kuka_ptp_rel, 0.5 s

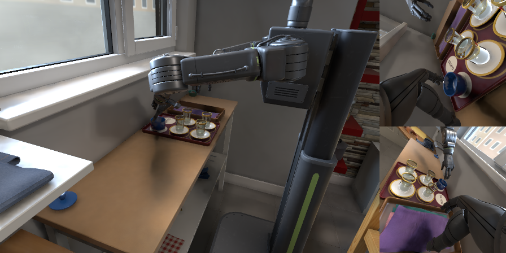R joints 75 85 -92 110 108 -44 -43, 436 -332 151, 0 0 -100, 57 82 0, 70, tips 13 -2 105, 20 80 106, 6 81 105, -8 34 55, -18 33 50. L joints 81 27 -108 92 54 -30 1, 561 -2 97, 40 8 -91, -21 98 0, 81, tips 13 8 104, 20 -86 105, 6 -87 105, -9 -34 55, -18 -34 49. Torso joints 746. Base. Camera 107 874 514, 28 -86 -43, -94 -34 5

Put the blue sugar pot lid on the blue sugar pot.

R: PTP_REL {A1 0.01, A2 0.00, A3 0.02, A4 -0.11, A5 0.15, A6 -0.06, A7 -0.15}
R: GRIP(69.6)
L: PTP_REL {A1 0.92, A2 16.20, A3 -1.00, A4 7.28, A5 -1.82, A6 1.69, A7 3.15}
L: GRIP(71.1)
L: SET_thumb({thumb_x 0.1, thumb_y -3.0, thumb_z 0.4})
L: SET_index({index_x -0.1, index_y 2.8, index_z -0.1})
L: SET_middle({middle_x 0.0, middle_y 0.9, middle_z 0.0})
L: SET_ring({ring_x 0.0, ring_y 1.0, ring_z 0.0})
L: SET_little({little_x 1.5, little_y 0.8, little_z 0.9})
